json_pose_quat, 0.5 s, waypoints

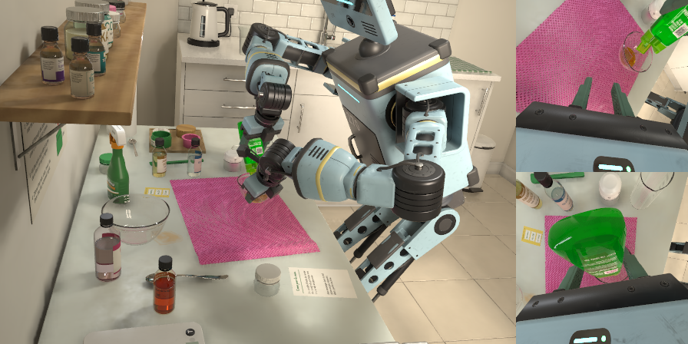R 435 -7 161, 12 -42 -90, -93 -36 4, 64. L 459 191 116, 5 -63 -77, -83 -45 32, 36. Base. Camera 744 1284 714, -23 -88 -43, -97 20 10
{"right": {"position": [0.435, -0.007, 0.161], "rotation": [0.141, 0.807, -0.547, 0.172], "gripper": 0.064}, "left": {"position": [0.459, 0.191, 0.116], "rotation": [0.285, 0.834, -0.438, 0.177], "gripper": 0.036}, "base": [0.000, 0.000, 0.000]}

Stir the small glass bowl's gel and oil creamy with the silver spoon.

{"right": {"rotation": [0.142, 0.807, -0.547, 0.173], "gripper": 0.054}}
